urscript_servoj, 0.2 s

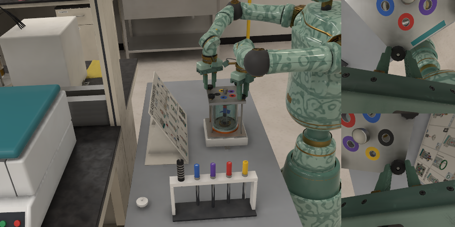R joints 101 27 -107 94 -112 90 -73, 482 -118 246, 0 0 -100, 93 37 0, 29. L joints 98 13 -102 111 117 -92 75, 351 -2 246, 0 -1 -100, -77 -64 1, 29. Torso joints 399. Base. Camera 616 1402 982, 3 -87 -50, -100 0 -6
servoj([1.7596, 0.4756, -1.8642, 1.6433, -1.9586, 1.5780, -1.2725]) # right
rq_move(188) # right
servoj([1.7189, 0.2236, -1.7855, 1.9331, 2.0462, -1.6141, 1.3018]) # left
rq_move(189) # left
set_torso([0.399])
set_base([0.000, 0.000, 0.0000])

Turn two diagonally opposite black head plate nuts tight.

servoj([1.7124, 0.4906, -1.7954, 1.6507, -2.0278, 1.6356, -0.8437]) # right
rq_move(207) # right
servoj([1.6628, 0.2339, -1.7299, 1.9355, 2.0473, -1.6943, 0.8822]) # left
rq_move(207) # left
set_base([0.000, 0.000, 0.0001])
